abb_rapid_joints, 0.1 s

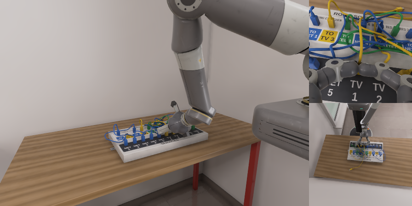R joints -65 61 -34 133 31 -60 140, 584 193 69, 84 11 -54, 16 -99 5, 0, tips 0 -15 155, 30 107 170, 0 6 155, -30 122 159. Torso joints 812. Base. Camera -151 561 404, 90 -37 -23, -38 -92 -1
MoveAbsJ [-65.3,60.6,-34.5,133.0,30.9,-59.9,140.3], vmax, fine, tool0;
g_MoveTo 0.0;
Set_thumb [0.0,-14.9,155.5];
Set_index [30.3,107.5,169.9];
Set_middle [0.0,6.1,154.9];
Set_ring [-30.3,122.0,159.2];
Set_torso [812.1];
Set_base [0.0,0.0,0.0];

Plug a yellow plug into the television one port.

MoveAbsJ [-62.0,62.5,-33.8,131.2,27.6,-64.3,142.5], vmax, fine, tool0;
Set_thumb [0.0,-13.7,156.7];
Set_index [30.3,104.5,170.9];
Set_middle [0.0,6.2,157.3];
Set_ring [-30.3,113.0,167.2];
Set_torso [810.6];
